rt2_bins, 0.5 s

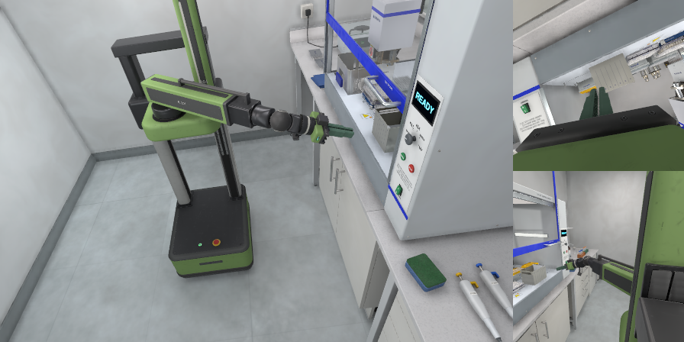R 415 704 102, 0 94 -35, -98 6 17, 6. Camera 1292 384 768, -74 -2 -67, 8 99 -12

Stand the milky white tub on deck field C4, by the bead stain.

0 128 133 128 132 125 129 236
